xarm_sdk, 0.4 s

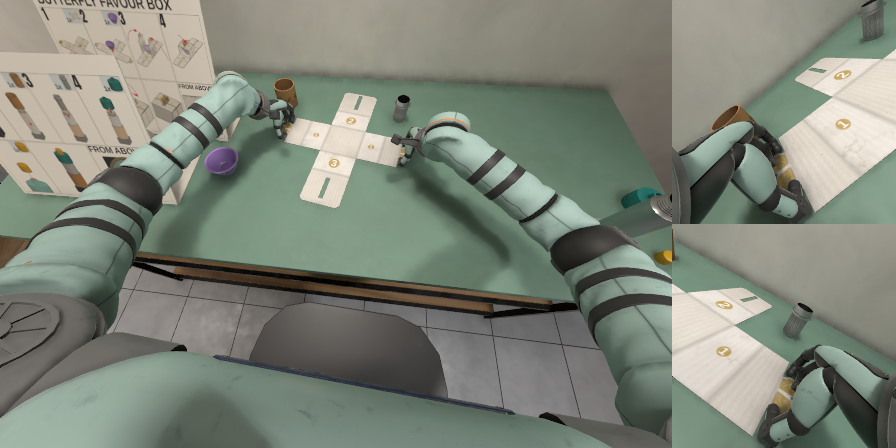R 615 -84 -1, 4 29 -95, 99 -15 0, 27, tips 14 12 91, 13 66 92, 5 37 62. L 666 243 -1, -4 -22 -98, -99 15 0, 27, tips 14 -12 91, 13 -66 92, 5 -37 62. Base. Camera 154 12 494, 41 9 -91, 15 -99 -3
right.set_servo_cartesian([615.4, -83.8, -1.2, -179.8, -17.3, 81.1])
right.set_gripper_position(287)
right.move_thumb(14.0, 11.6, 91.0)
right.move_index(13.1, 66.0, 91.7)
right.move_middle(5.0, 36.8, 62.4)
left.set_servo_cartesian([666.4, 243.2, -1.4, 179.8, -12.7, -98.7])
left.set_gripper_position(283)
left.move_thumb(13.7, -11.7, 90.9)
left.move_index(13.2, -65.8, 91.8)
left.move_middle(5.0, -36.5, 62.4)
base.move(0.0, 0.0, 0.0)

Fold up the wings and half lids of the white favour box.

right.set_servo_cartesian([615.7, -83.5, -2.6, -179.9, -17.3, 81.1])
right.set_gripper_position(98)
right.move_thumb(14.1, 19.1, 89.3)
right.move_index(14.4, 59.3, 89.3)
right.move_middle(5.0, 36.8, 59.4)
left.set_servo_cartesian([666.5, 242.4, -3.5, 179.9, -12.8, -98.7])
left.set_gripper_position(96)
left.move_thumb(13.2, -19.6, 89.2)
left.move_index(13.8, -58.0, 89.4)
left.move_middle(5.0, -36.5, 59.3)
base.move(0.0, -0.1, 0.0)
